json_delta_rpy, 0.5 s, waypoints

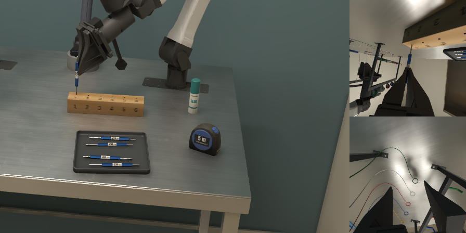R 308 -299 977, -5 -3 -100, 4 100 -3, 75. L 293 61 956, 60 -61 -52, 71 70 -1, 7. Camera 1689 395 1531, -90 -5 -43, -10 99 9

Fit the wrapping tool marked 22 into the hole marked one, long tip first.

{"right": {"position": {"x": 0.1, "y": 0.2, "z": 0.1}, "rotation": {"roll": 0.0, "pitch": 0.0, "yaw": 0.1}}, "left": {"position": {"x": 0.5, "y": -0.5, "z": -3.9}, "rotation": {"roll": 0.4, "pitch": 0.2, "yaw": 0.1}, "grip": 0.00}}
